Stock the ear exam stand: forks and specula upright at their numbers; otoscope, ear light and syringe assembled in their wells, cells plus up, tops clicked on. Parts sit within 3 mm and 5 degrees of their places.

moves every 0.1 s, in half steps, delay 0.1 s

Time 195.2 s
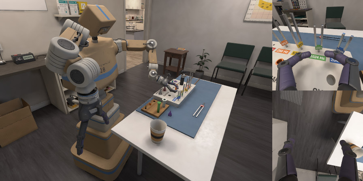C529 R468596342500600500541500591126t500426646i500574647e443521395 L585634501583540462459499409034t500526630i500475630e535564575

L446466552515500529500
L462472547512498523500
L475482533508498514500
L487492516
L497496508502498504500
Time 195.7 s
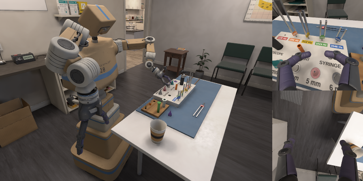C529 R468596343500600500541500591126t500426646i500574647e443521395 L574629511575557466459500409034t500526630i500475630e533562585

L499498503
hold
hold
Lt500505506i500495506
Lt500519515i500479515
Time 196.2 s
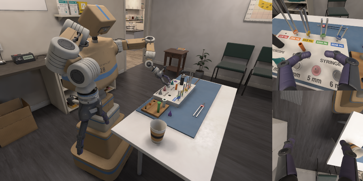C529 R468596343500600500541500591126t500426646i500574647e443521396 L574629511574558467460499409034t500526631i500475631e533561585

Lt500535516i500462516
Lt500535509i500459509
Lt500529501i500472501
hold
hold
